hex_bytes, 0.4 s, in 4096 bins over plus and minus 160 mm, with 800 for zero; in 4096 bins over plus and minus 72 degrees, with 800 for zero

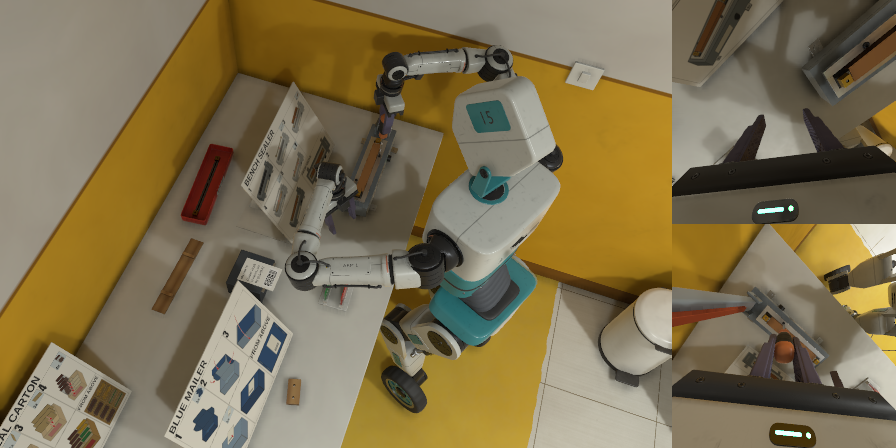R 215 1555 1252, 0 100 0, 26 0 -97, 29. L 88 1711 990, 18 98 -3, 76 -12 64, 70. Base. Camera 1788, 3 87 50, 100 -4 0

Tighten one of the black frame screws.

8037FF7FC8068042DCFF9800800800800800800737800800800
